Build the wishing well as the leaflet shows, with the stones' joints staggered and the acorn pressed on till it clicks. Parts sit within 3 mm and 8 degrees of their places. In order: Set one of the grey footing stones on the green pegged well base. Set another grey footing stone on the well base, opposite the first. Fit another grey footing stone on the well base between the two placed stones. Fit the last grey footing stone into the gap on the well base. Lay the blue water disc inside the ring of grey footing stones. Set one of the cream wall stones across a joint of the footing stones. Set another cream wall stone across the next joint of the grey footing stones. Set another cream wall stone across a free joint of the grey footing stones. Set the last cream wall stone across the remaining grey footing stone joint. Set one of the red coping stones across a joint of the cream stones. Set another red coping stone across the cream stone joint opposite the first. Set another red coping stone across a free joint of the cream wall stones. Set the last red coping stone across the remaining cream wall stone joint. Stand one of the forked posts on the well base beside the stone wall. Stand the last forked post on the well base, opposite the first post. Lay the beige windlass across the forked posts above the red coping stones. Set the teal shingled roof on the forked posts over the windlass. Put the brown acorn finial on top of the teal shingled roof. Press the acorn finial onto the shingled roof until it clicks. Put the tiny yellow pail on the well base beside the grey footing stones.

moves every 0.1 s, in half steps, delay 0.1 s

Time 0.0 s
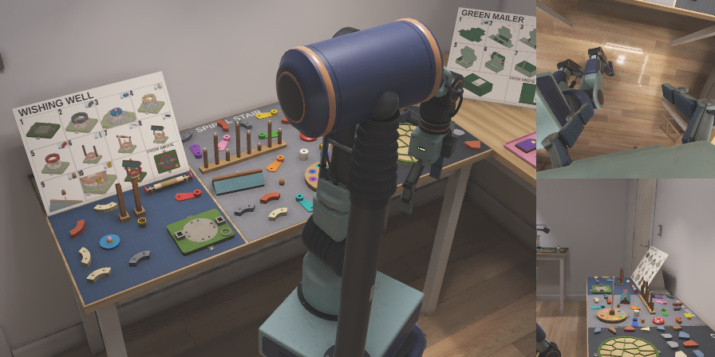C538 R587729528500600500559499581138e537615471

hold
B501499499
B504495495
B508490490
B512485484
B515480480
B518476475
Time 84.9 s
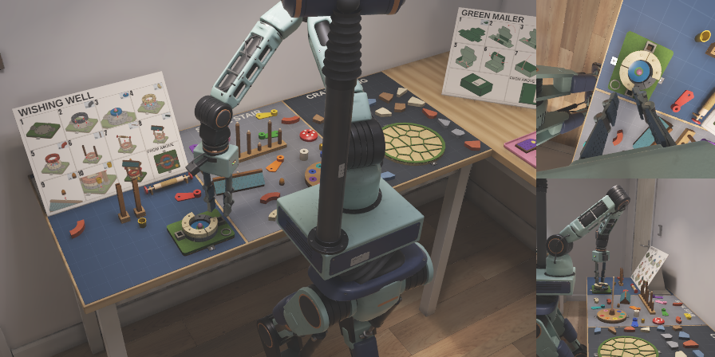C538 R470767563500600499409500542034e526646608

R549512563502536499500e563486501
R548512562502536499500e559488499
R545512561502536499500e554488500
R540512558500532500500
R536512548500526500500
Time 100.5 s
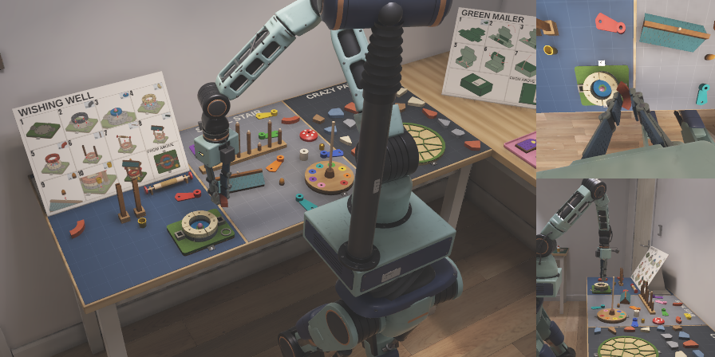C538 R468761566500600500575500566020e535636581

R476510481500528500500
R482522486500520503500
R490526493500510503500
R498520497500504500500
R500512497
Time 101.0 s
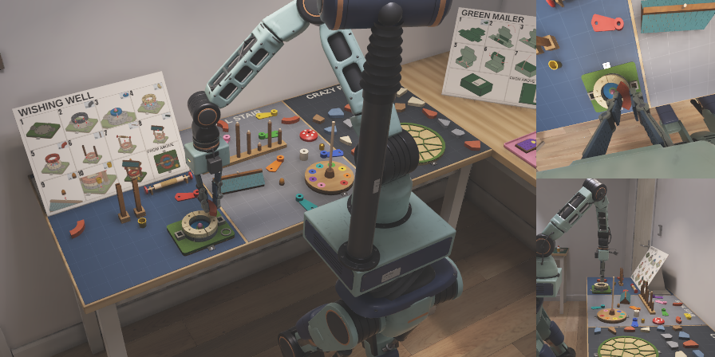C538 R463765563500600500586500550020e528637578

hold
hold
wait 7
R498508501
R500516503
R498518501
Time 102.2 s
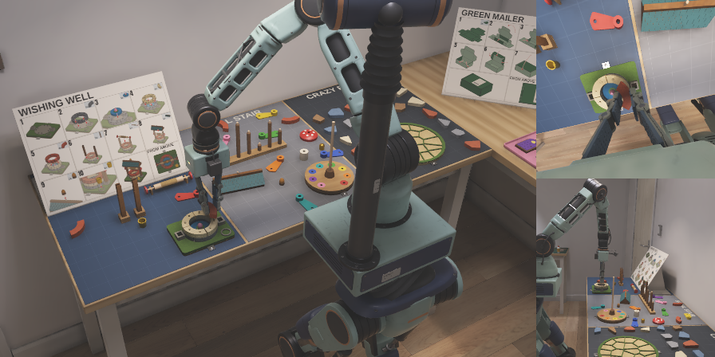C538 R463766563500600500587500550020e526638579

R499516498
R500514500
R501512502
R500508500
R500506500
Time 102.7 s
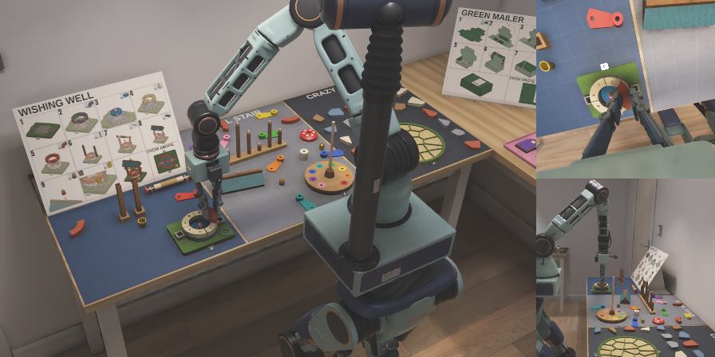C538 R463771563500600500587500550020e524640580

R500504500
hold
hold
R500500500500500500510
R500500500500500500506
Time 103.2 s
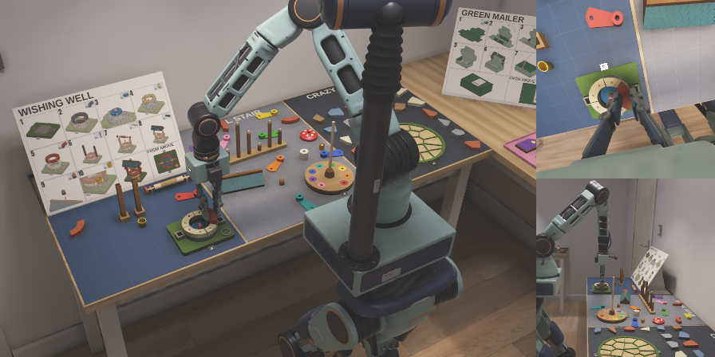C538 R463772563500600500587500550020e524640580

hold
hold
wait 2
R500488500
R501474502
R507454517500496500500e535482504
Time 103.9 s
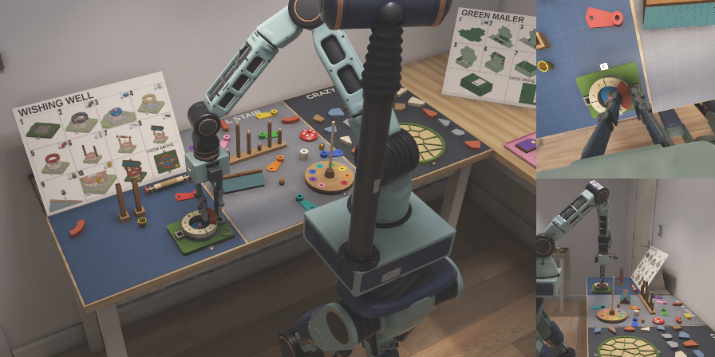C538 R463771563500600500587500550026e524640579

R515444537500490500508e553480511
R527452567500480500500
R537468587499474498500
R542474601499470498500
R542476601500470500500
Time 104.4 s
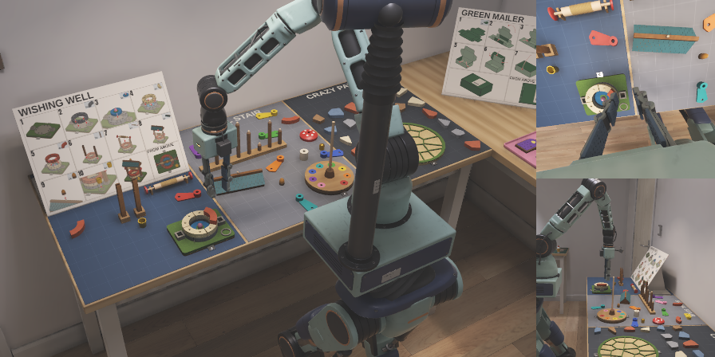C538 R469759576500600500579500561034e538636583

R542474601500470500500e564506533
R541476599500470500500e559512533
R540476602502470499500e554514530
R542476601502470499500
R541474599500470500500
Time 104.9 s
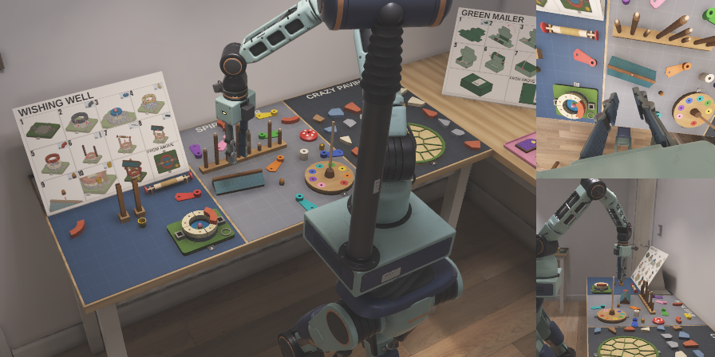C538 R481752603500600500559500581034e555637591

R541476599500472500500
R540476598502472499500
R542478601502470499500e536528528
R540484602502468499500e532536533
R542492604500470500500e528538534
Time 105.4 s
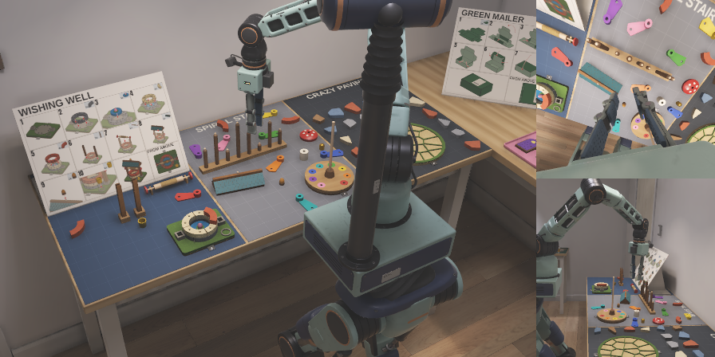C538 R492745630500600500534500594034e567643598

R540498602500470500500e521540532
R542500601502470499500e515542531
R542500601502470499500e511546532
R542502601503470500500
R542514601503470500500
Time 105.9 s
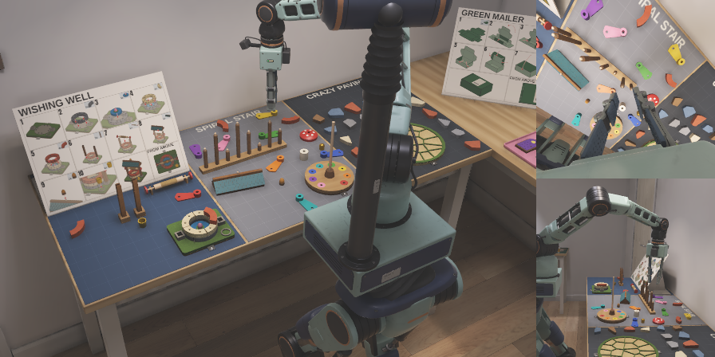C538 R504744658500600499507501600034e572655607

R538530596502470499500
R532554583500474500500
R530572575503478500500
R527580567503480500500
R522578561503482500500e481574529
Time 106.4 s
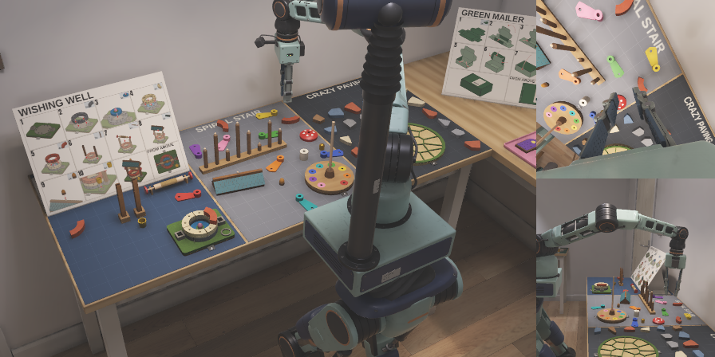C538 R515755682500600499481501598034e570672616

R516576545502486499500
R509564528503492500500
R502544513503496500500
R499528506
hold
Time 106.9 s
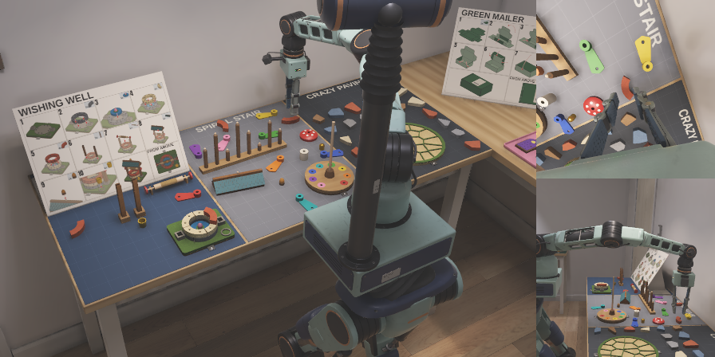C538 R519772693500600499471501596034e566687621

hold
hold
R500500500
hold
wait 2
R497510500
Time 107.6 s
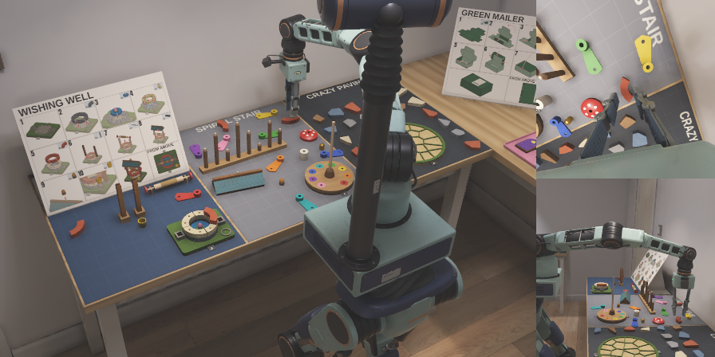C538 R519774693500600500471500596034e566687621

R496520498500502500500
R496528498
R497532500500502500500
R498526501
R500518500500500500466
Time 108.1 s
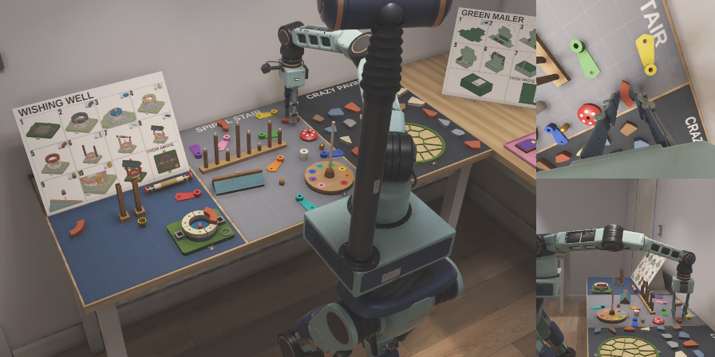C538 R518780692500600499472501596034e565690622

R500508500
hold
R501502502
hold
hold
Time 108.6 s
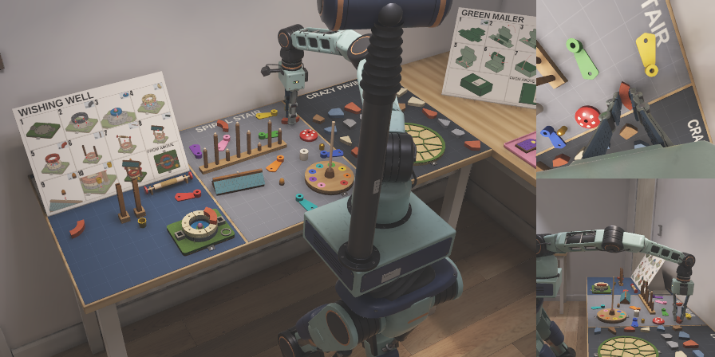C538 R518782693500600500472500596020e565691622

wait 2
R500490500
R499476498
R496450495500502500500
R494430489500504500500e511462492
R486418468500508500500e518444487
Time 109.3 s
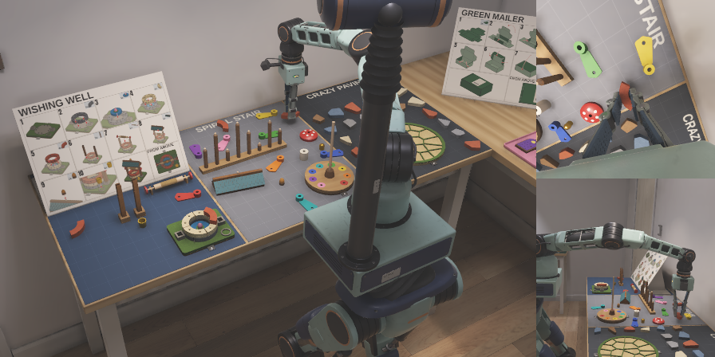C538 R517774692500600500473500596020e565688621

R476416451500514500500e519432481
R469416438500518500500e515428477
R468418437497518500500e508434474
R467422432497518500500e504438472
R465430429497520500500
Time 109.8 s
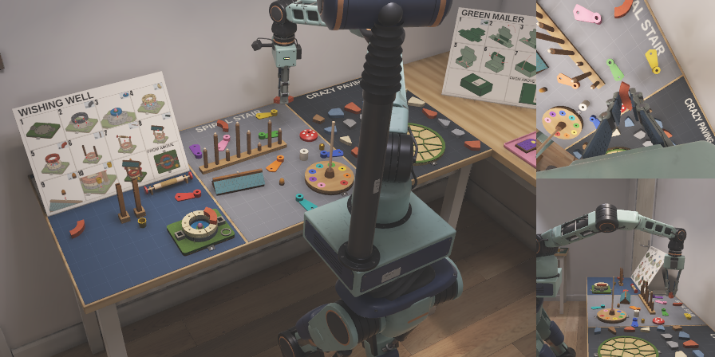C538 R511752678500600501487499599020e570670616

R459454418498522501500
R454476410498524501500
R453492406499526498500
R452498404499528498500e488462474
R453500406498528501500e488466477
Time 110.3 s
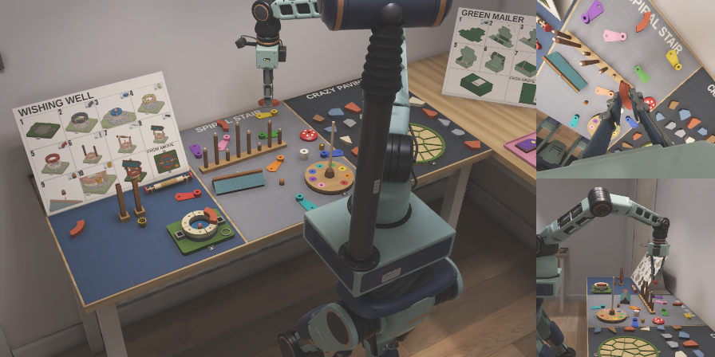C538 R499743654501600501509499600020e569654607

R454498404498526501500e483464473
R453500406498526501500e475466473
R452504404498526501500e471470474
R453510406498526501500e467476475
R453516406500528500500e462480476
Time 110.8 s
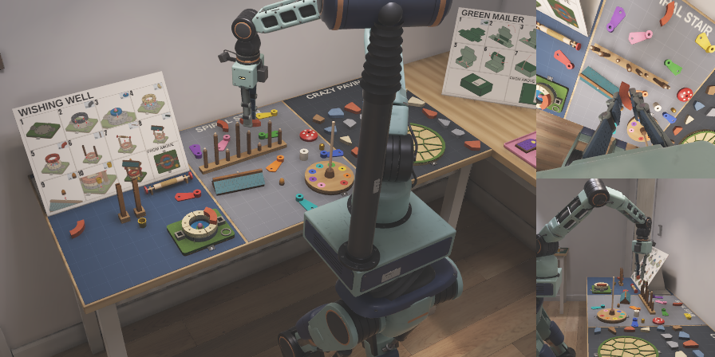C538 R485744628500600500534500594020e563645599

R454520407500528500500e459482478
R454520404498526501500e456484478
R454520404498526501500e453486477
R453518406500526500500e449490475
R453520406500526500500e447492475
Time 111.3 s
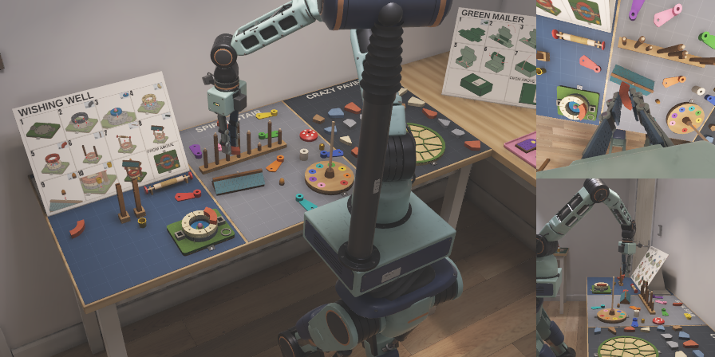C538 R473749603500600500556500583020e551640593

R453520406498528501500e444494474
R454520404498528501500e443498473
R454518404500526500500e441502471
R453518406500526500500
R454520407498526501500
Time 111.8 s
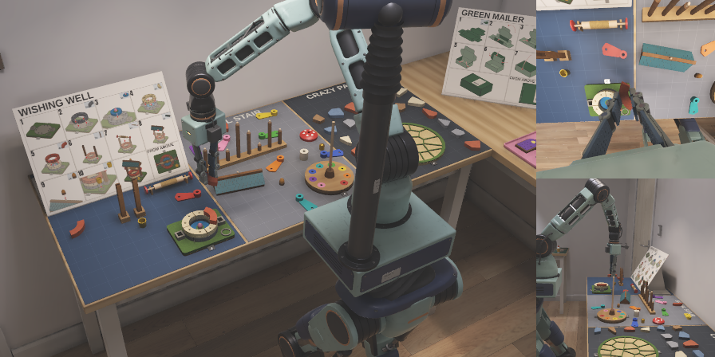C538 R460755577500600500575499566020e535639585

R455520409500526503500
R459522414501524502500
R468530437500518500500
R480538460498512501500e462522493
R491534482
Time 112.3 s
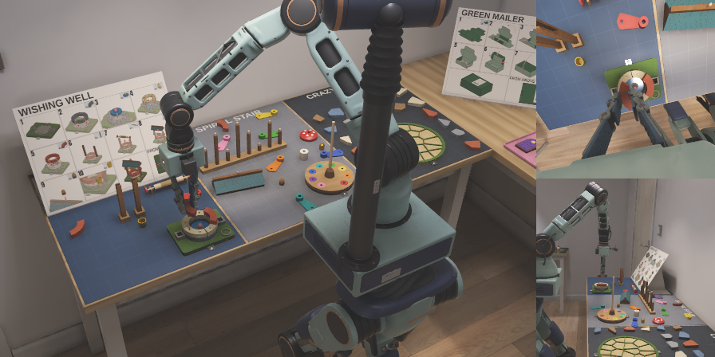C538 R449762556501600500587499549020e519641576

R498524494
hold
R500502500
R500500500
hold
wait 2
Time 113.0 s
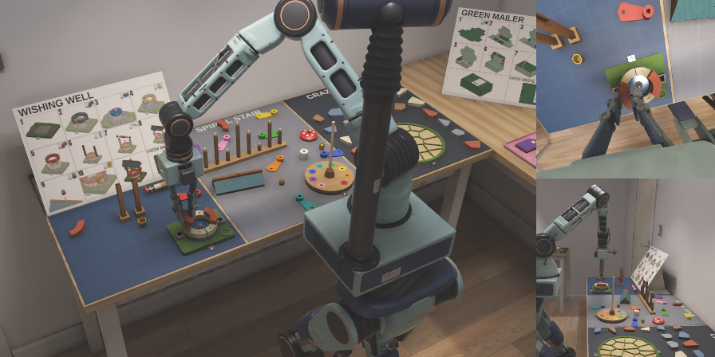C538 R448766554500600500588500548020e515644576

hold
R498508501
R498516501
R498518501
R500516500
R500512500
R500510500
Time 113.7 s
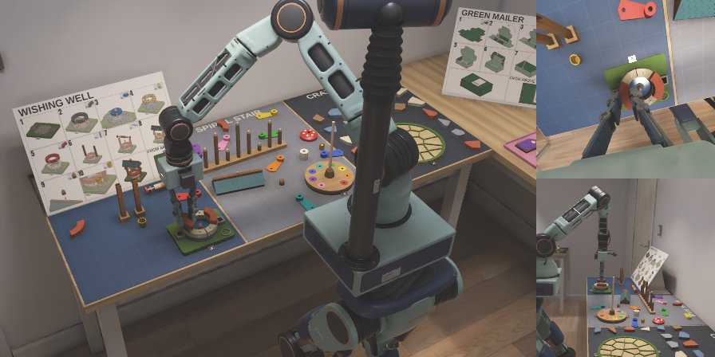C538 R448770554500600500588500548020e513646577

R500508500
R500508500
hold
hold
hold
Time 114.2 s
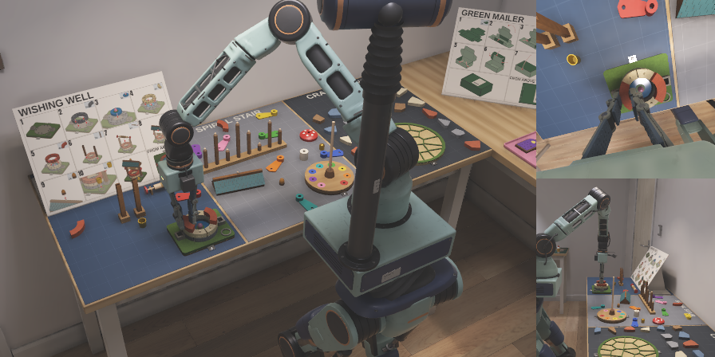C538 R448772554500600500588500548020e512647577

R500500500500500500510
R500500500500500500506
hold
hold
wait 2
R500488500
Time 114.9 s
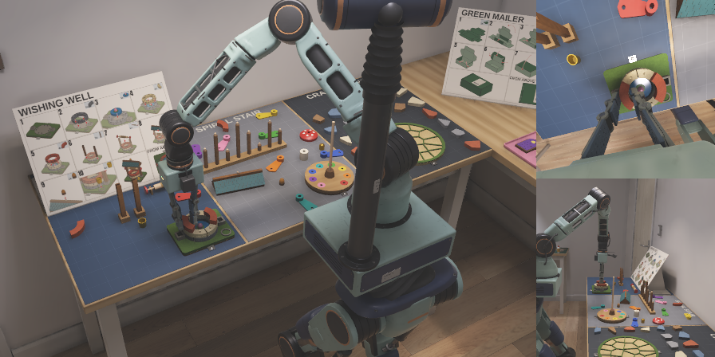C538 R448772554500600500588500548026e512647577

R501474502
R505456516
R511444534500500500508e541476512
R519450563e551480525
R527466587500498500500
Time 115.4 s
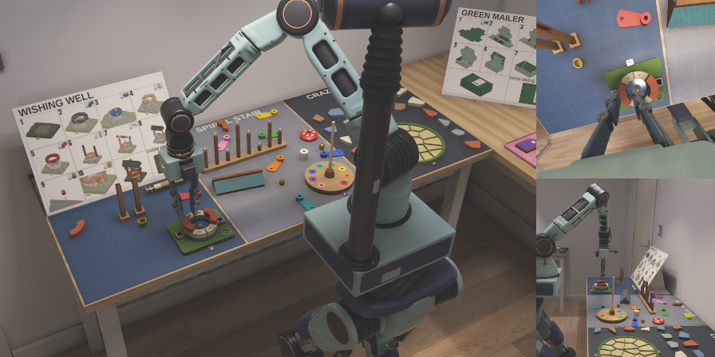C538 R449763558499600500588501548026e518643577

R529474600
R532474603499498498500
R532474601499498498500
R532474601502496499500e546500528
R530472602
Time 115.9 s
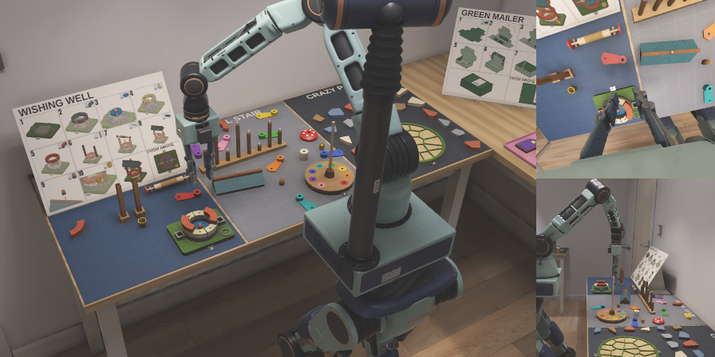C538 R457755584500600499587501549034e532640585

R531474599500498500500
R530474602500498500500
R529476600
R530476602502498499500e529516529
R533478602502496499500
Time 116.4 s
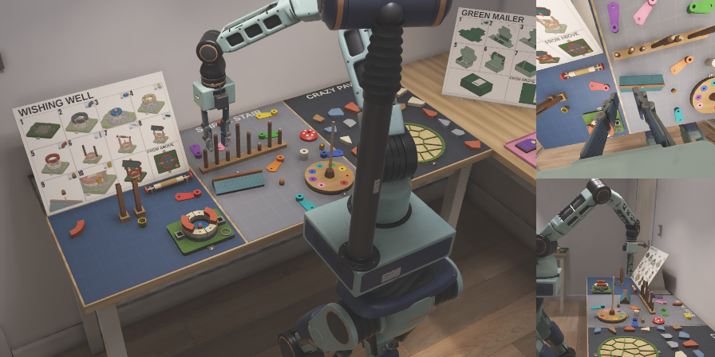C538 R466747611499600500586501551034e543641592

R532486601
R530494602500498500500
R530500605500498500500
R530504602502498499500
R530518597502498499500
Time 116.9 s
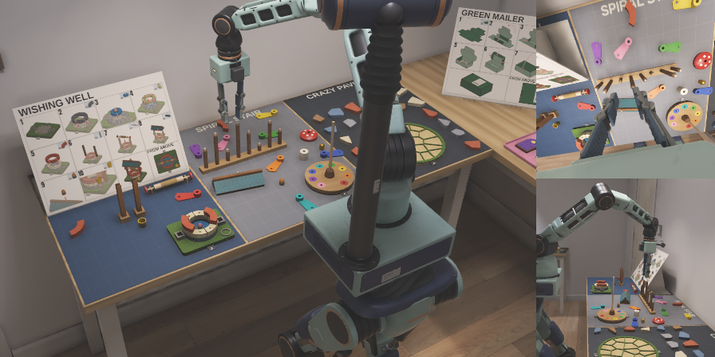C538 R475744639499600499584501554034e549648600

R529536593502498499500e501554539
R526560585
R523574575503498500500
R520578567503496500500
R519574563
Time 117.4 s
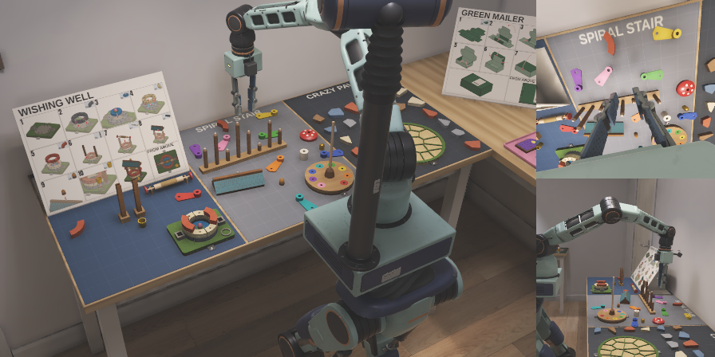C538 R483756663500600499583500555034e548663611

R515562554
R511550542
R509534528
R505520516
R500510507
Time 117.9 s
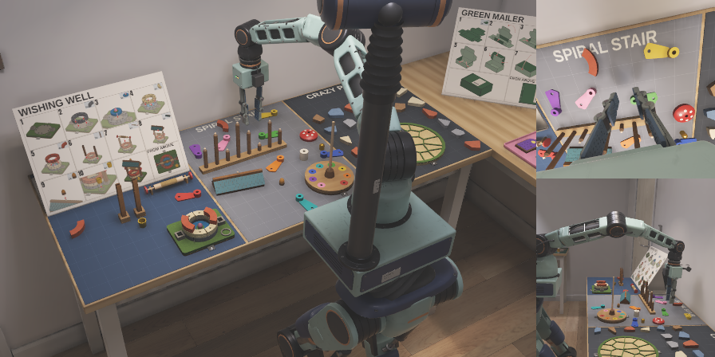C538 R487771676500600500583500556034e545677616

R500504503500500500500
hold
hold
B501501500
B506505500
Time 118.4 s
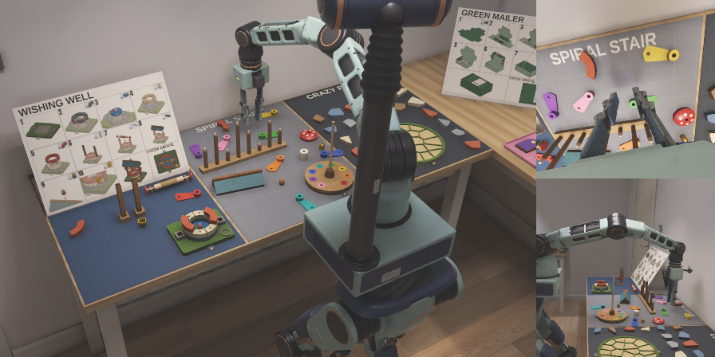C538 R487772677500600500583500556034e545678616

B515513501
B524521502
B530527502
B531527502
B528524501
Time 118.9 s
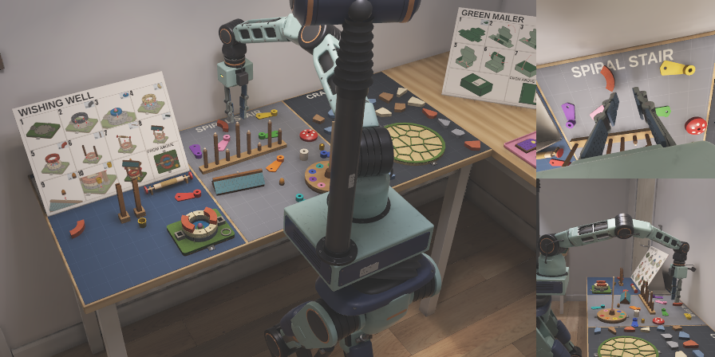C538 R472772682500600500582500557034e533678620

B521518501
B510509501
hold
hold
hold
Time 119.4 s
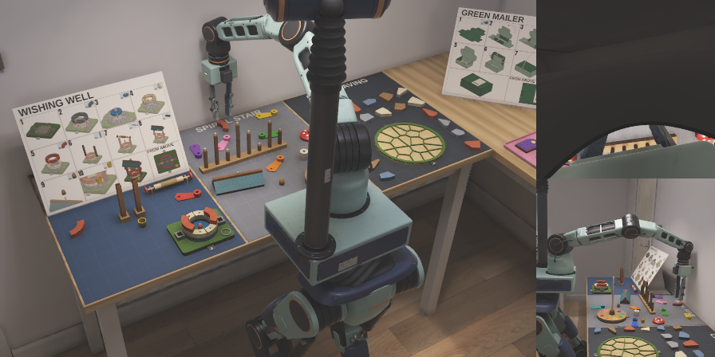C538 R463772684500600500582500557034e521678624

hold
hold
R500504500
R498510501
hold
hold
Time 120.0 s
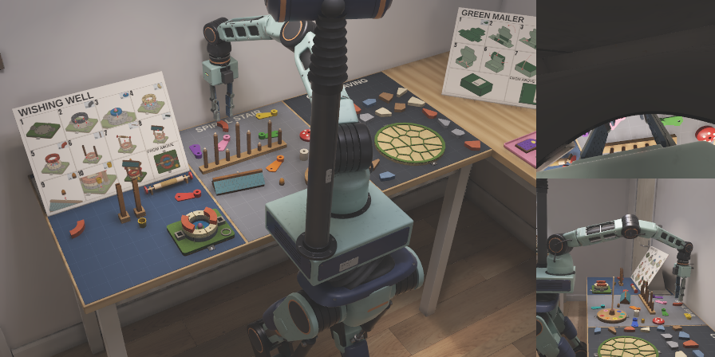C538 R463773685500600500582500557034e521679624

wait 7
R502500499
hold
hold
hold
R499510498
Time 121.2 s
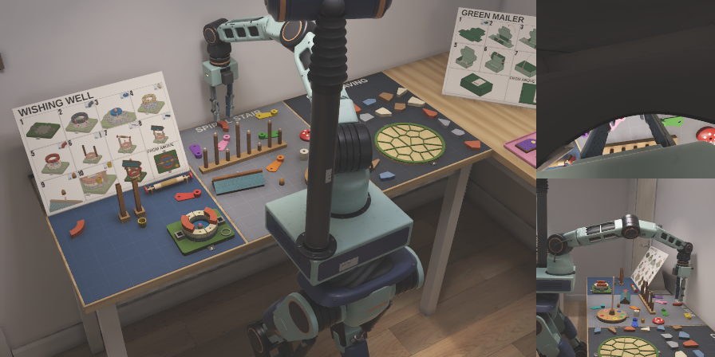C538 R463774684500600500582500557034e521679624

R500520497500502500500
R502530499500504500500
R500532500
R500526500
R500516500500500500466
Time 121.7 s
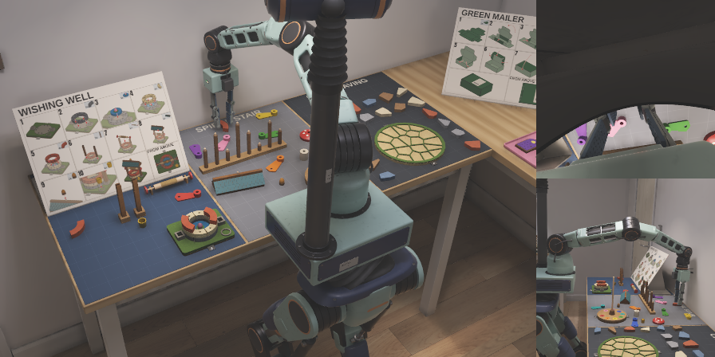C538 R463780684500600500583500556034e521681625

R500508500
hold
hold
hold
hold
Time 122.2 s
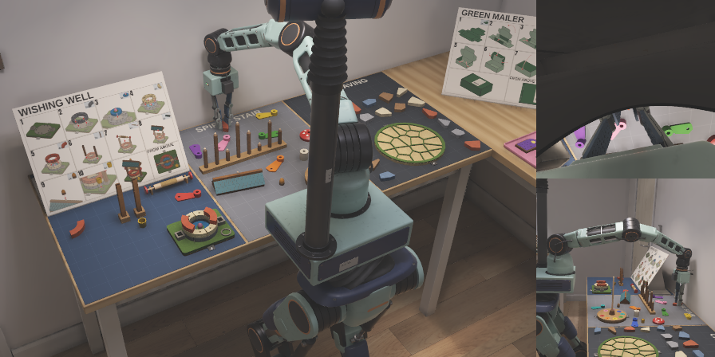C538 R463782684500600500583500556020e521682625

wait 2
R500490500
R500476500
R501452494500498500500
R498432484500494500500
R496426458500486500500
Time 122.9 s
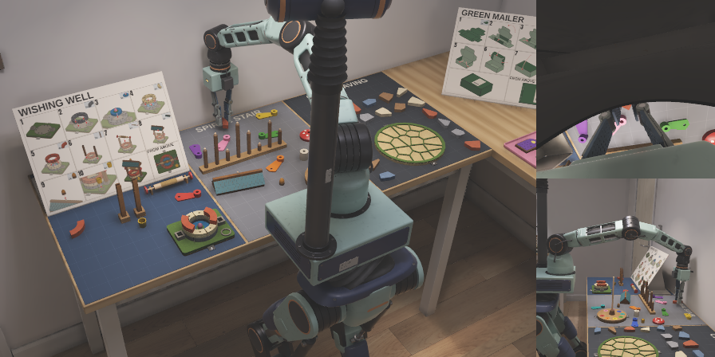C538 R463776684500600500583500556019e521679624

R493428433500476500500e532428476
R492434419500470500500e533430473
R493436413497468500500e529432469
R494438415497470500500e523438468
R491438414497470500500e521442465
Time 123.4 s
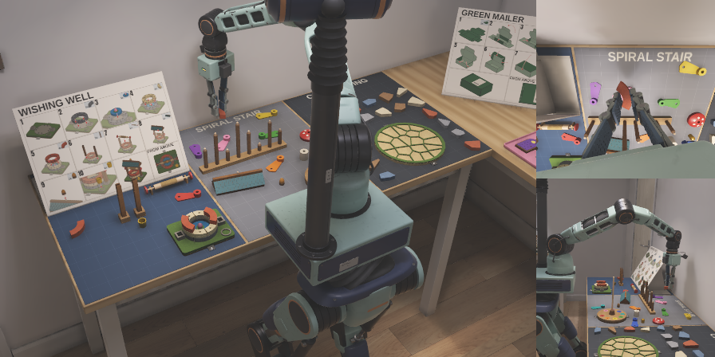C538 R462757666500600501569499573019e529659617

R492440412497468500500e518448464
R491446407499466498500e517450463
R492466404499464498500
R490486403497464500500
R490498398497464500500
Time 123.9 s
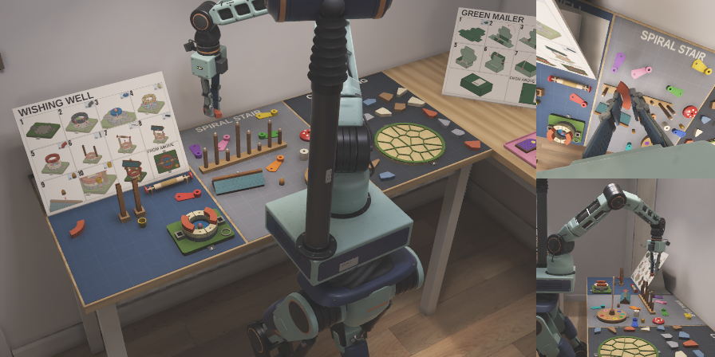C538 R459743642500600501543499590019e534645607

R491500400497464500500
R490504398498462501500e504482482
R491508400498464501500e499488486
R492518402499464498500e492492489
R489526401499464498500
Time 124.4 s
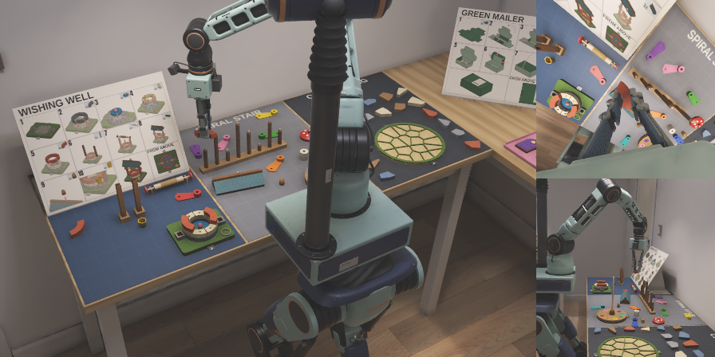C538 R456744614500600501510499599019e535638600

R491534400499464498500
R491534400498464501500
R492532402498464501500
R491534400498464501500e460508500
R490534403500464500500e454512502
